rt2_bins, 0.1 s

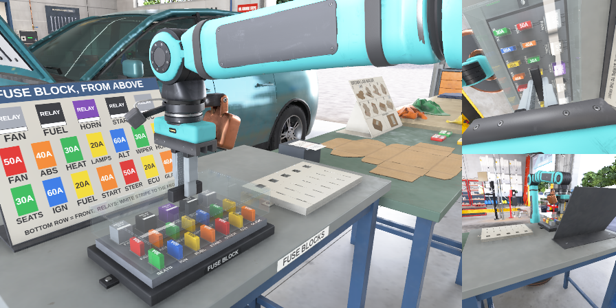R 507 -78 115, 0 0 -100, 98 -19 0, 15. Camera 123 389 354, 51 -81 -28, -85 -53 1

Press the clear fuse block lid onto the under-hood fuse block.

0 128 128 128 128 128 128 255
